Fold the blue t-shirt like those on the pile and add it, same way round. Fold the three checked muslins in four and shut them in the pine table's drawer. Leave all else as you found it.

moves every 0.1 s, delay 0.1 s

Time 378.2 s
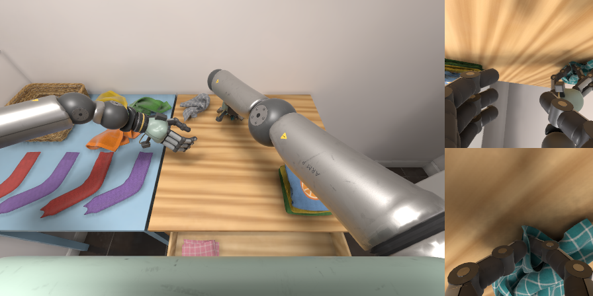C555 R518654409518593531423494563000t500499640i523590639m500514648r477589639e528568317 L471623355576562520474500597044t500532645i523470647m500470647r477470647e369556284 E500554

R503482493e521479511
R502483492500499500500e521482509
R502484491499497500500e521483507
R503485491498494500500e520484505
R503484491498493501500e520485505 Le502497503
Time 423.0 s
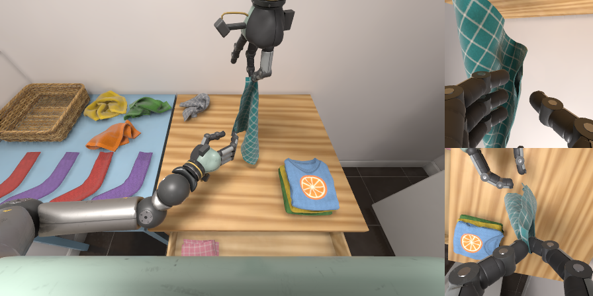C555 R521564351500600500469500595000t500501639i523590639m500515648r477589639e574486296 L505614345556514581418500557022t500521645i523481647m500481647r477481646e388606278 E500554

hold
R500500499
hold
hold
L501499499
hold
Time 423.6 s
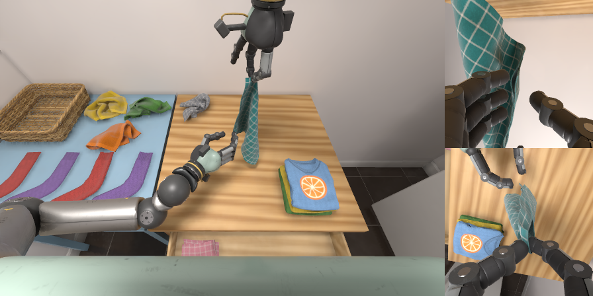C555 R521564351500600500469500595000t500501639i523590639m500515648r477589639e575486296 L505614345556514581418500557022t500521645i523481647m500481647r477481646e388605279 E500554

hold
hold
hold
hold
hold
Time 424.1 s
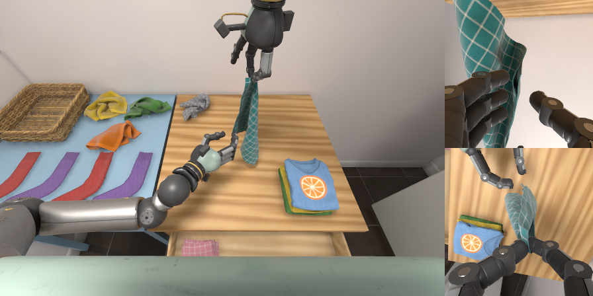C555 R521564351500600500469500595000t500501639i523590639m500515648r477589639e575486296 L505614345556514581418500557022t500521645i523481647m500481647r477481646e389605279 E500554

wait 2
L503500502
L505500506
L506501508
L506501508499500501500
L506501507
